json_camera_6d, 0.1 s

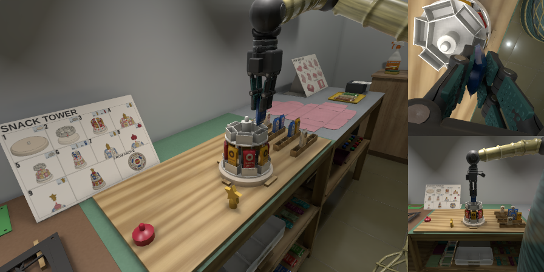R 169 -96 642, 5 91 42, 69 27 -67, 15. Base. Camera 1246, -5 -91 -42
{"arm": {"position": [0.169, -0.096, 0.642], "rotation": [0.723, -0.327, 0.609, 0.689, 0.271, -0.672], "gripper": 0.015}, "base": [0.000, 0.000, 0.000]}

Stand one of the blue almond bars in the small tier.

{"arm": {"position": [0.171, -0.079, 0.650], "rotation": [0.723, -0.326, 0.609, 0.689, 0.271, -0.672], "gripper": 0.009}, "base": [0.000, 0.000, 0.000]}
